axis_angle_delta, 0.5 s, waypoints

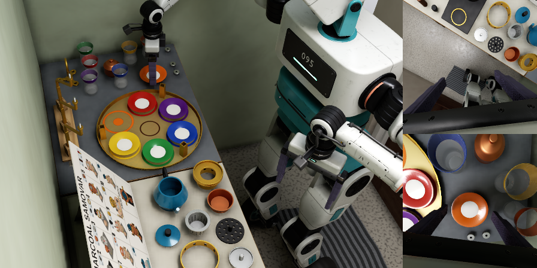R 327 -548 36, 0 0 -100, -48 -88 0, 116. L 300 240 258, 0 0 -100, 43 -90 0, 128. Base. Camera 957 722 1352, -36 -53 -76, -86 51 5

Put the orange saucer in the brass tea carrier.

right position: 0.0 0.0 -1.3; rotation: -0.01 -0.23 -0.97 0.3
left position: 0.0 0.0 0.0
base: 0.0 0.0 0.0
